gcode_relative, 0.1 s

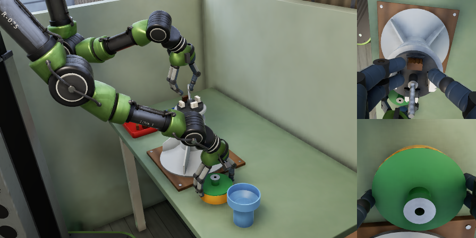R 570 -36 44, 0 0 -100, -85 -53 0, 100, tips 0 -57 145, 12 60 146, -12 60 146. L 474 192 275, 0 0 -100, 85 53 0, 27, tips 0 23 145, 12 -22 147, -12 -22 146. Base. Camera 580 -921 759, -11 87 -47, 99 8 -8

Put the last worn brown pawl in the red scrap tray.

T1 G91 G1 X0.3 Y-0.2 Z-0.2 A0.0 B0.0 C0.0 S84.6
T2 G91 G1 X-0.4 Y0.0 Z-4.8 A0.0 B0.0 C0.0 S27.7
